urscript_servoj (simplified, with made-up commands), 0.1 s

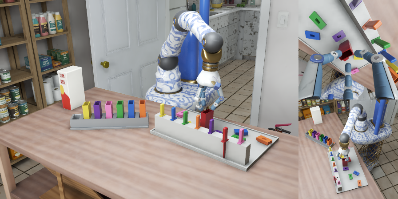R joints -52 38 -4 64 -1 80 124, 427 414 1102, 3 -6 -100, 26 -96 6, 37, tips 0 -27 146, 23 13 146, -23 13 147. Torso joints 580. Base. Camera 1478 922 1611, -74 -55 -38, -59 81 -4
servoj([-0.9062, 0.6652, -0.0638, 1.1104, -0.0183, 1.3937, 2.1682])
rq_move(188)
set_thumb([0.000, -0.027, 0.146])
set_index([0.023, 0.013, 0.146])
set_middle([-0.023, 0.013, 0.147])
set_torso([0.580])
set_base([0.000, 0.000, 0.0000])

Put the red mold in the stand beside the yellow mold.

servoj([-0.9073, 0.6583, -0.0636, 1.1725, -0.0163, 1.3308, 2.1702])
rq_move(177)
set_thumb([0.000, -0.030, 0.146])
set_index([0.026, 0.015, 0.146])
set_middle([-0.026, 0.015, 0.147])
set_base([0.000, 0.000, -0.0001])
